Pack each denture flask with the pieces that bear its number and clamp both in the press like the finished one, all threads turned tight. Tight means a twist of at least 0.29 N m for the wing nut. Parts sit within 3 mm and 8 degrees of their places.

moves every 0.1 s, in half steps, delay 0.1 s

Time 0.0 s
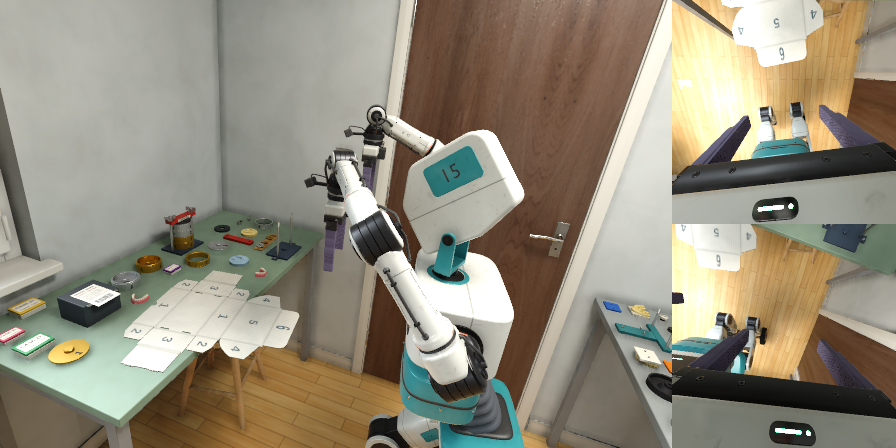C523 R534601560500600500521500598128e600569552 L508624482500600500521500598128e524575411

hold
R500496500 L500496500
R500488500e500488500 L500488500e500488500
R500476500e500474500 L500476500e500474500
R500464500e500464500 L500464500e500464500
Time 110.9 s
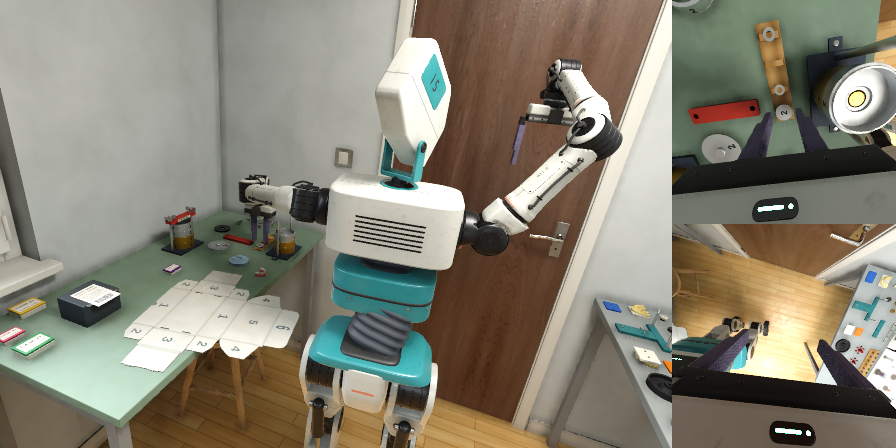C523 R656558528500600500597500475128e646526462 L431688630500600500593500464044e437606556

L500516500
hold
hold
hold
L498500500500500500485
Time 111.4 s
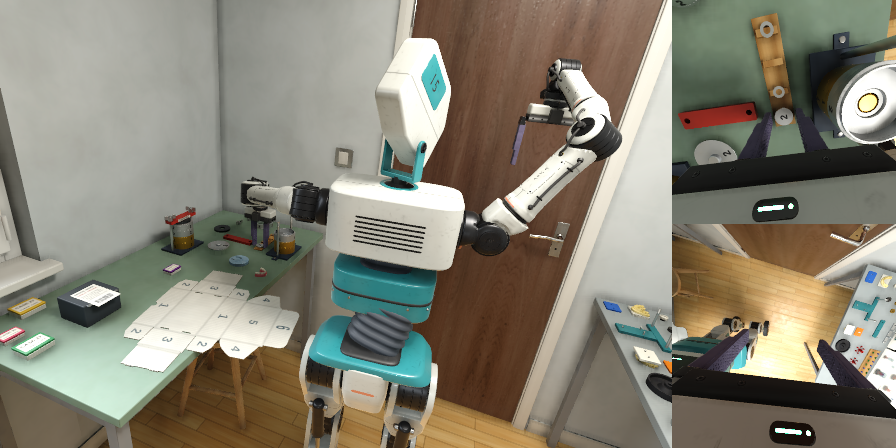C523 R656558528500600500597500475128e645526462 L431691630500600501593500465044e438606557

hold
hold
hold
hold
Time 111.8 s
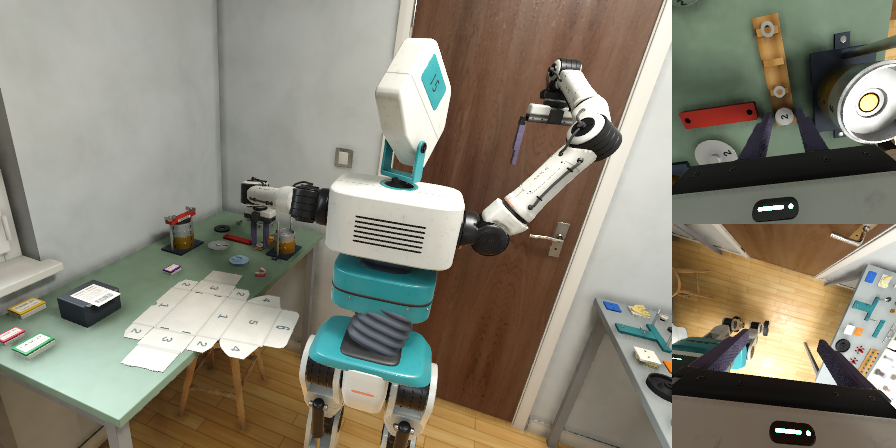C523 R656558528500600500597500475128e645526462 L431691630500600501594500465036e438607557

hold
L500490500
L500470500500502500495
L504448500
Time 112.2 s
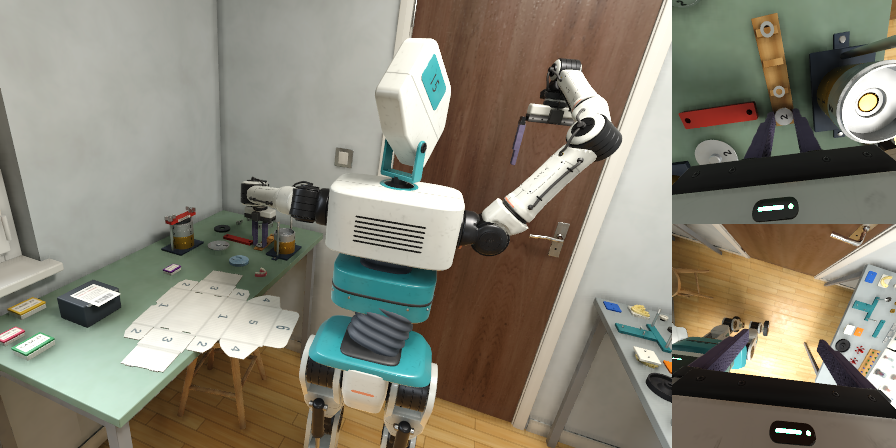C523 R656558528500600500597500475128e645526462 L431690630500600500593500464033e437605556

L510428499500502500500
L518416500500504500500
L528410503
L547424505498504498500
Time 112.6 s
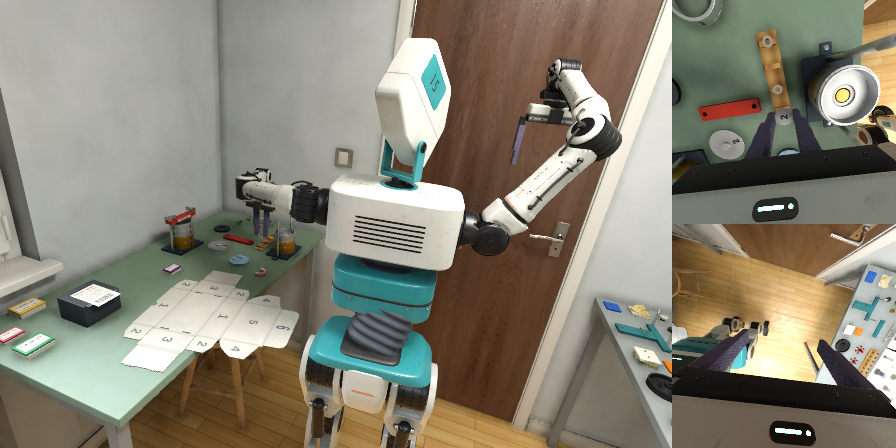C523 R656558528500600500597500475128e645526462 L434673630500600501593501462033e434599554

L567454503
L580484498500502500500e505490506
L581508486
L568518479
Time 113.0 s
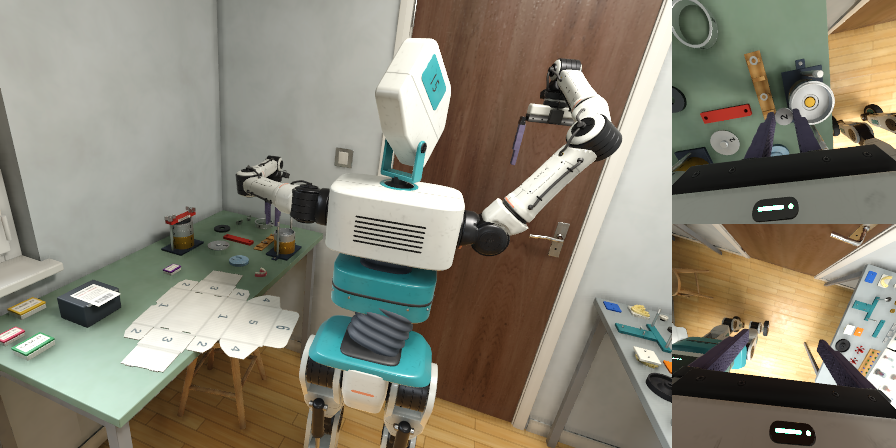C523 R656558528500600500597500475128e645526462 L449665630500600501592501460033e434597555

L550516481
L531508489
L514504495
hold
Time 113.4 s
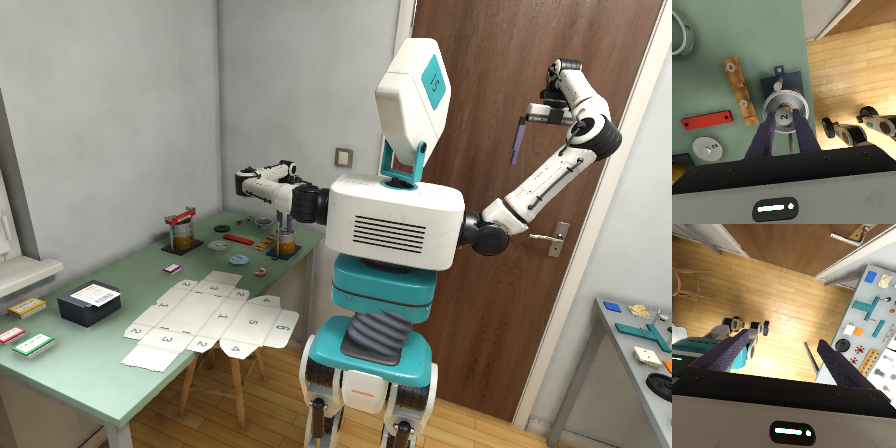C523 R656558528500600500597500475128e645526462 L458668627500600501592500460033e434598555

hold
hold
hold
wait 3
L498516500
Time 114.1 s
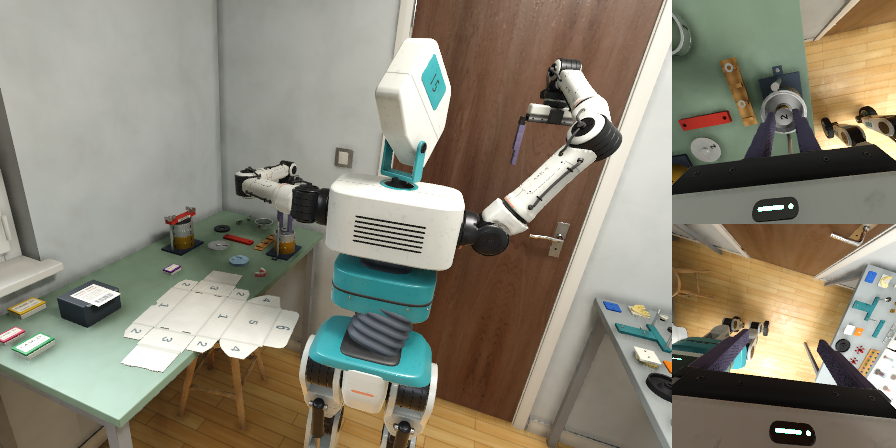C523 R656558528500600500597500475128e646526462 L458668626500600501592500460033e434598555

L498532500
L500534500
L500526502
L500514500
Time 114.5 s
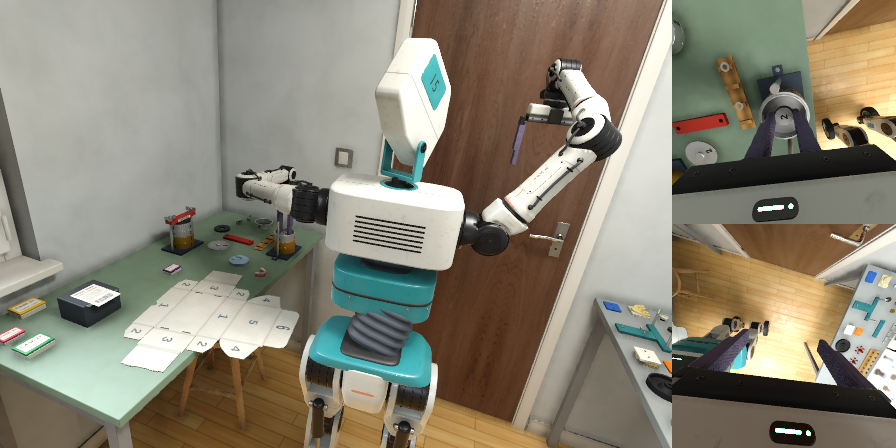C523 R656558528500600500597500475128e646526462 L458674627500600501592500461033e434600555

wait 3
L500500500500500500510
L500500500500500500507
hold
hold
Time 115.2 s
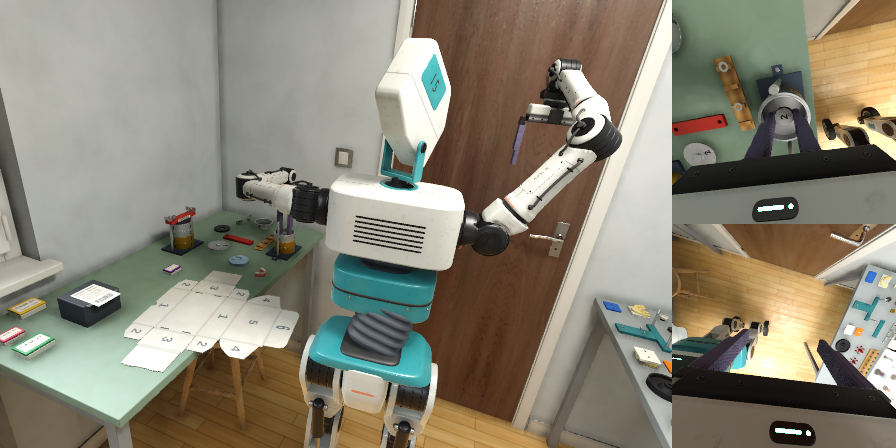C523 R656558528500600500597500475128e646526462 L458675627500600501592500460040e434600555

hold
hold
L500486500
L500464500
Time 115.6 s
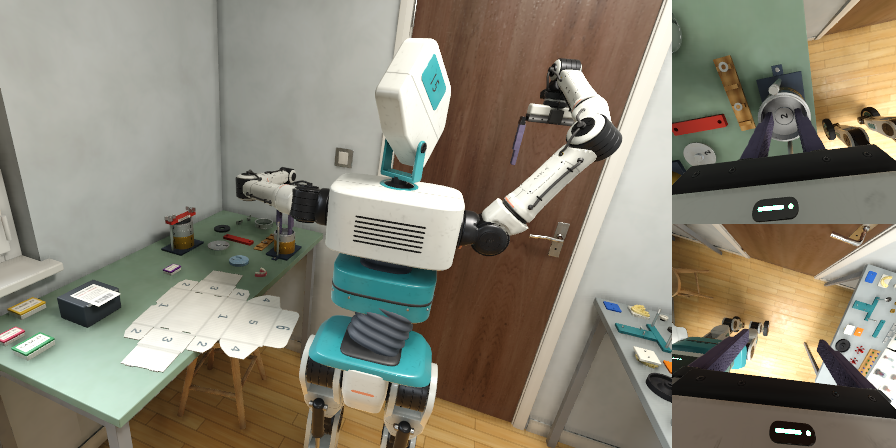C523 R656558528500600500597500475128e646526462 L458675626500600501592500460040e434600555

L490442499500494500500
L469432495500488500500
L442448488498484500500
L421486478498482500500
